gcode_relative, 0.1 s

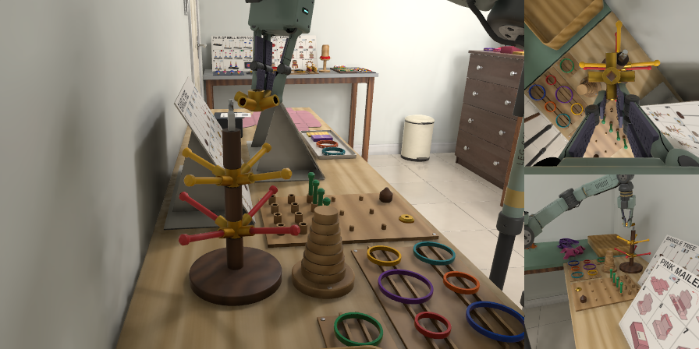R 695 -300 298, 25 8 -97, 30 -95 0, 16. Base. Camera 1105 224 399, -57 -75 -34, -80 60 0

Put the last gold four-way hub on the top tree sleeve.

G91 G1 X10.1 Y-1.5 Z6.5 A0.1 B0.2 C0.2 S0.2
